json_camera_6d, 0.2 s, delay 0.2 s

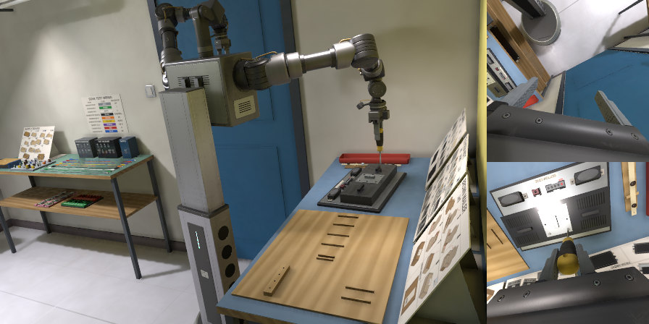R 590 -113 1731, 14 95 29, 57 -32 75, 31. L -98 -528 2104, 14 94 30, -36 -23 90, 110. Base. Camera 738, -15 -94 -30
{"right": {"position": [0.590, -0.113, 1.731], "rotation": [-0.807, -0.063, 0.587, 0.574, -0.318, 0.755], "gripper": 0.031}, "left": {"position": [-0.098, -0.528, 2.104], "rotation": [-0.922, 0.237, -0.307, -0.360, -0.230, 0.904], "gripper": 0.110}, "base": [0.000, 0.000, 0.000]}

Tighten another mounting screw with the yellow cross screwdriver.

{"right": {"position": [0.592, -0.105, 1.735], "rotation": [-0.807, -0.063, 0.588, 0.574, -0.318, 0.754], "gripper": 0.018}, "left": {"position": [-0.098, -0.528, 2.104], "rotation": [-0.922, 0.238, -0.307, -0.360, -0.230, 0.904], "gripper": 0.110}, "base": [0.000, 0.000, 0.000]}
